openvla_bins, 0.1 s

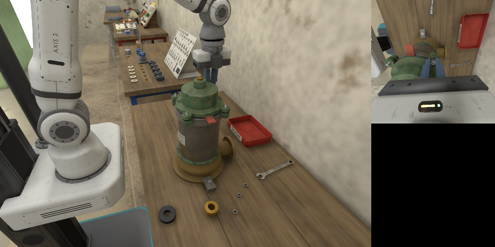R 83 -128 678, 1 82 58, 95 -20 26, 12. Base. Camera 582, -2 -82 -58

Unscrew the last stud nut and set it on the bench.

128 128 128 127 91 101 0 128 128 128
